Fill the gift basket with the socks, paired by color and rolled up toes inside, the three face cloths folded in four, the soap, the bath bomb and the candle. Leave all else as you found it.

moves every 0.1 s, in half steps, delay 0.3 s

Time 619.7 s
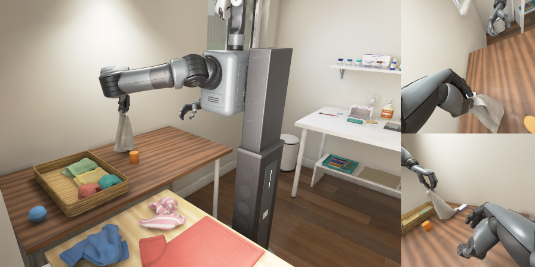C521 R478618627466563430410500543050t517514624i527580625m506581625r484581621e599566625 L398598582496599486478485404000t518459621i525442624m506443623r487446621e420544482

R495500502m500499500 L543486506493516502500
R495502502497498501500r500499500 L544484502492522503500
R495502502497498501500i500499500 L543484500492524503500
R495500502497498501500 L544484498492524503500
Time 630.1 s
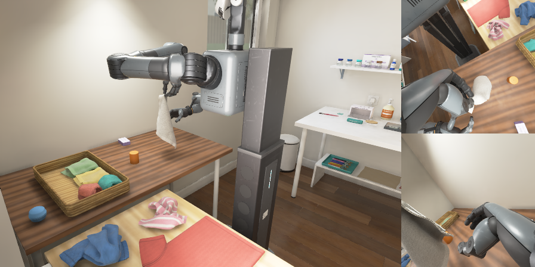C521 R457622617468533411405491530039t517520624i526574625m506576624r485575621e574588616 L454573582450581531432441543000t518458621i525442624m506443623r487446621e420531505

R487506463497510514500t500503500i500497500m500498500e504520469
R486506469t500498500i500499500m500498500r500499500
R485508473
R484508474t500499500
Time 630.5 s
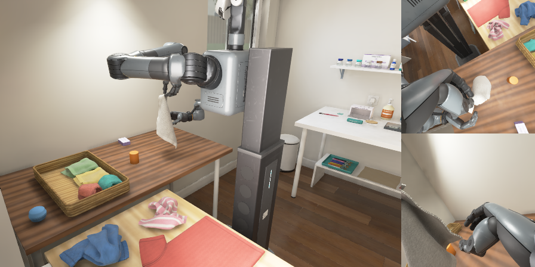C521 R454622608455525414411477540031t517524623i526572625m506573624r485572621e576594608 L454573581450581531432441543000t518458621i525442624m506443623r487446621e420531505

R487506478m500499500
R492504482m500500501r500499500
R493502484m500499500
R493504486
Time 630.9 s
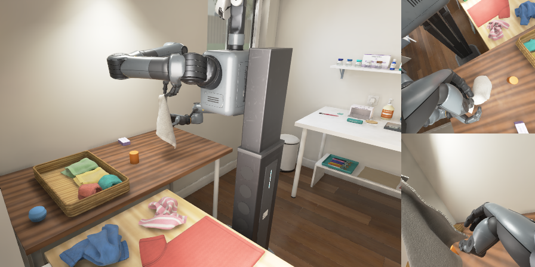C521 R450624601453523415412476542032t517523623i526571625m506571624r485571621e574596605 L454573582450581531432441543000t518458621i525442624m506443623r487446621e420531505

R493504486t500501500i500499500
R493504486
R495502491
hold
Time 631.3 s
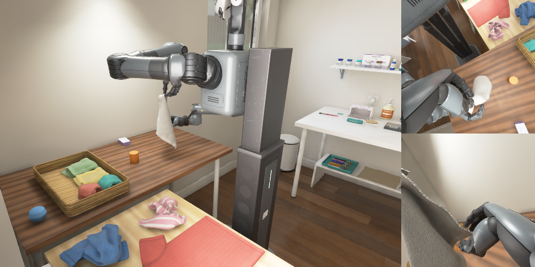C521 R449625598453523415412476542031t517523624i526571625m506571625r485571621e574597604 L454573581450581531432441543000t518458621i525442624m506443623r487446621e420531505

hold
hold
hold
hold
